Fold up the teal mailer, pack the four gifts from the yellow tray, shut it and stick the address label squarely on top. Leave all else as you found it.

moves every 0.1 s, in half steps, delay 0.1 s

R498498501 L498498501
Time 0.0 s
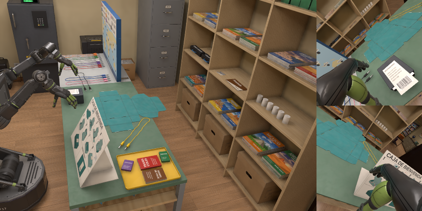C531 R380710578500600500598500520096t515488623i521606624m504606625r487607622l472604602e312703526 L350714694500600500402500481096t515512623i521394624m504394625r487393622l472396602e282703740

R498494501 L498494501
R498486501e500490500 L498488501e500490500
R496476502e500478500 L497476499e500478500
R496466502e499468498 L497466499e500468500
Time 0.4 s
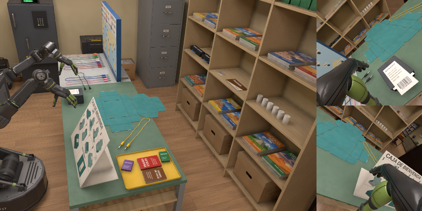C531 R380709578499600500598501520096t515488623i521606624m504606625r487607622l472604602e312702527 L351713694500600500402500481096t515512623i521394624m504394625r487393622l472396602e282702740

R497458499e500462500 L496458502e500462500
R497448499e502456504 L498448501e501456497
R498448501e502456504 L498450501e501456497
R498452501e502456504 L497452499e502458499
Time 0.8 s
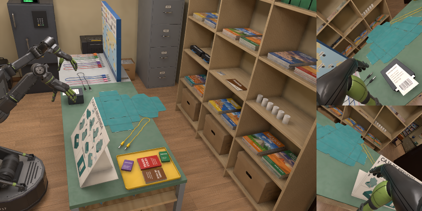C531 R380700578499600500598501520096t515488623i521606624m504606625r487607622l472604602e312694527 L351704694500600500402500481096t515512623i521394624m504394625r487393622l472396602e282694739

R498456501e500458500 L498456501e500458500
R496456502e500458500 L498456501e500458500
R496456502e500458500 L496456502e500458500
R497458499e500460500 L496458502e500460500
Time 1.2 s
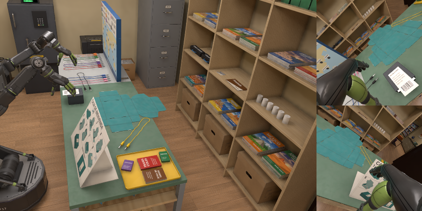C531 R380689578499600500598501520096t515488623i521606624m504606625r487607622l472604602e312684527 L351693694500600501402500481096t515512623i521394624m504394625r487393622l472396602e282685739

R497460499e500462500 L497462499e500462500
R498458501e501462502 L497460499e502462499
R498458501e501460502 L497458499e502462499
R496460502e500462500 L498460501e500462500
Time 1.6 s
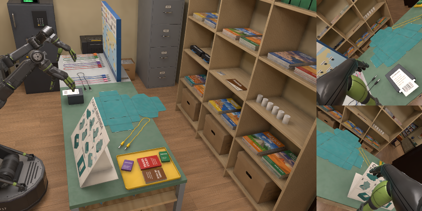C531 R380680578499600500598501520096t515488623i521606624m504606625r487607622l472604602e312676527 L350685694500600501402500481096t515512623i521394624m504394625r487393622l472396602e282676739

R496460500e500462500 L498460501e500462500
R498460501e502462499 L496460502e500462500
R498456501e503460501 L496458502e500460500
R498454501e501458502 L498456501e502460499
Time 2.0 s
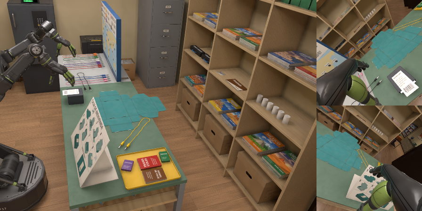C531 R380672578499600500598501520096t515488623i521606624m504606625r487607622l472604602e312667527 L350677694500600501402500481096t515512623i521394624m504394625r487393622l472396602e282668739

R496456502e501460502 L497456499e502460499
R496458500e500460500 L497458499e500460500
R497460499e500460500 L496460502e500460500
R498462501e500462500 L496462502e501464502
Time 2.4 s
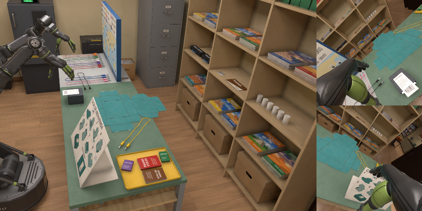C531 R380663578499600500598501520096t515488623i521606624m504606625r487607622l472604602e312658527 L351668694500600501402500481096t515512623i521394624m504394625r487393622l472396602e282659739

R496468502e501466497 L498470501e501466502
R496478502e501476497 L498480501e499476503
hold
L496496500
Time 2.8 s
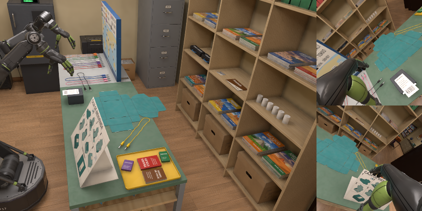C531 R380658578500600500598500520096t515488623i521606624m504606625r487607622l472604602e312651526 L351662694500600500402500481096t515512623i521394624m504394625r487393622l472396602e281651740

hold
hold
hold
hold
R497498504502500499500
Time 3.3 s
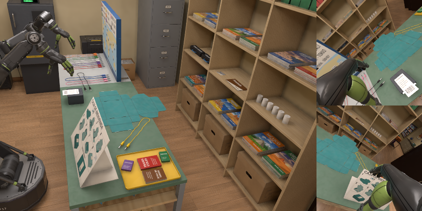C531 R380658578499600500598501520096t515488623i521606624m504606625r487607622l472604602e312651526 L350662694500600501402500481096t515512623i521394624m504394625r487393622l472396602e281651740

R496500511507500501500
R495504521514500502500
R491508531522500504500
R488508544530500507500e499508494
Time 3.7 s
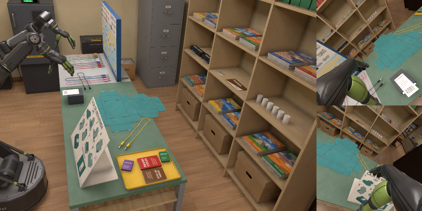C531 R379659581498600508598500520096t515488623i521606624m504606625r487607622l472604602e312652526 L350662694500600500402500481096t515512623i521394624m504394625r487393622l472396602e281651740

R486510552537502511500e498508492
R479508562544504516500e501516493
R472504570553504521500e500520491
R467498572561508528500e498524487
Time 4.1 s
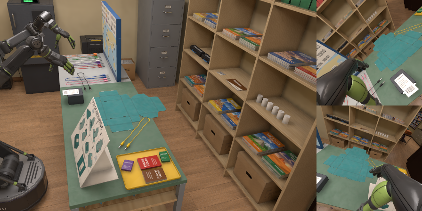C531 R376661595489593536598505519096t515488623i521606624m504606625r487607622l472604602e312655524 L351662694500600501402500481096t515512623i521394624m504394625r487393622l472396602e281651740

R463488574567510536500e498526487
R460478572572512545500e495528485
R457468566576514554500e495530485
R458458559579514564500e491530482
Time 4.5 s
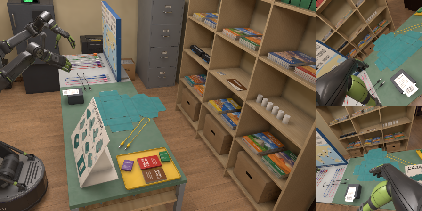C531 R367657612471557577595525517096t515488623i521606624m504606625r487607622l472604602e311660521 L351662694500600500402500481096t515512623i521394624m504394625r487393622l472396602e281651740

R464448545580516576500e492530484
R474442529581518587500e488532481
R488440513582518598500e486532480
R504444496582516607500e483532479
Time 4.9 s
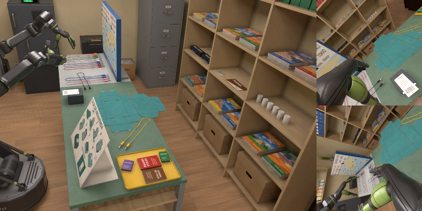C531 R361643621470485594572562532096t515488623i521606624m504606625r487607622l472604602e309666517 L351662694500600500402500481096t515512623i521394624m504394625r487393622l472396602e281651740

R521452480583514613500
R537464466581514618500
R550480457581512623500
R559498453581512623500
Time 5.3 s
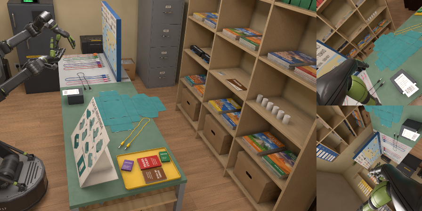C531 R369632615523428566516569570096t515488623i521606624m504606625r487607622l472604602e305672513 L351662694500600500402500481096t515512623i521394624m504394625r487393622l472396602e281651740

R564516453583512622500
R560530454581512618500
R555544462578512611500
R543550470574514604500
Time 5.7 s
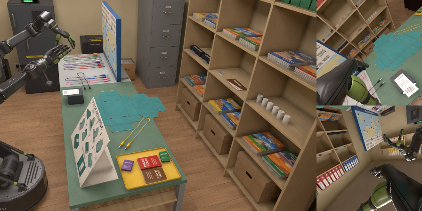C531 R386638603586454521483512598096t515488623i521606624m504606625r487607622l472604602e303676512 L351662694500600501402500481096t515512623i521394624m504394625r487393622l472396602e281651740

R530558479569516598500
R515560486563516591500e512498510
R504564494561518586500e513494512 Le500496500
R493562499554520581500
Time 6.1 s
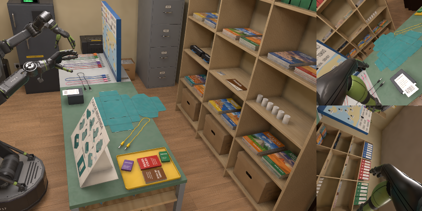C531 R392653598598519502507457590096t515488623i521606624m504606625r487607622l472604602e305677513 L351662694500600501402500481096t515512623i521394624m504394625r487393622l472396602e281651740

R481564503547520577500
R473558504542520571500
R466554508535520565500
R462550508529520559500
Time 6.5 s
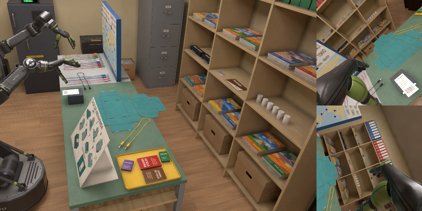C531 R388670598573568504548445568096t515488623i521606624m504606625r487607622l472604602e308676515 L350662694500600501402500481096t515512623i521394624m504394625r487393622l472396602e281651740

R459544507524520553500
R458538505519518547500
R460530504513516540500
R464524504511514535500
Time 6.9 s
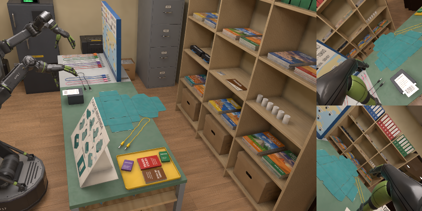C531 R378680600543590509575459551096t515488623i521606624m504606625r487607622l472604602e310676517 L351662694500600501402500481096t515512623i521394624m504394625r487393622l472396602e281651740

R470518504508512530500
R476514501504510522500
R482508500503506514500
R489502501502504508500
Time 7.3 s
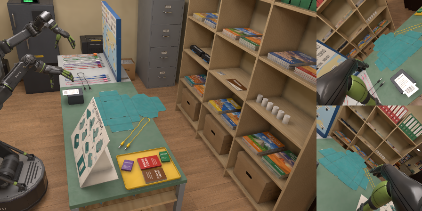C531 R372685600525596511586473542096t515488623i521606624m504606625r487607622l472604602e312675519 L351662694500600501402500481096t515512623i521394624m504394625r487393622l472396602e281651740

R494498501
hold
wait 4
R496496500
hold
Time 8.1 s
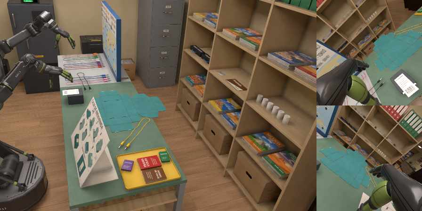C531 R371685600523597511587474541096t515488623i521606624m504606625r487607622l472604602e312675519 L351662694500600500402500481096t515512623i521394624m504394625r487393622l472396602e281651740

hold
hold
Rt505503501i500503499
Rt534524502i501513494m500508499r500503499
Rt557554489i503522488m500522495r499512496l498504497
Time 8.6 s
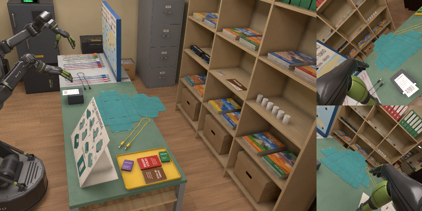C531 R370685600523597511587474541096t518490624i521607624m504607625r487607622l472604602e312675519 L351662694500600500402500481096t515512623i521394624m504394625r487393622l472396602e281651740

Rt553580469i505532477m500535486r497525488l494507495
Rt516588454i505526479m500532484r496528484l491513489
Rt485567461i503515486m500520486r497520486l490516486
Rm501510491r498510491l494511489
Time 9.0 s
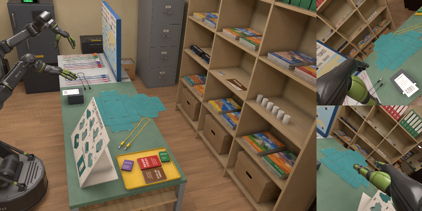C531 R370685600523597511587474541057t580566597i526638604m504640614r485630611l467609599e312675519 L351662694500600500402500481096t515512623i521394624m504394625r487393622l472396602e281651740

Rt488510495i500499500m501503496
Rt494498505i501492508m500482511r500492506l499501499
Rt493489513i502481516m500425517r502450520l502478512
Rt485484515i502476517m501395480r506407498l510436507
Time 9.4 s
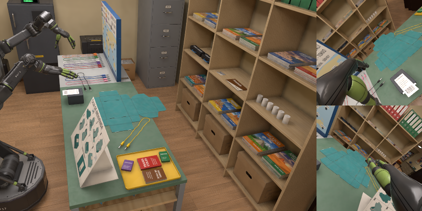C531 R370685600523597511587474541023t557599580i527637604m504638614r483635607l461618591e312675519 L351662694500600500402500481096t515512623i521394624m504394625r487393622l472396602e281651740

Rt478482512i502482511m501416446r507410452l516421475
Rt482487506i501489506m501463447r504448441l512446454
Rt489494502i500492504l507482458
Rt497497501m500500493l503500481
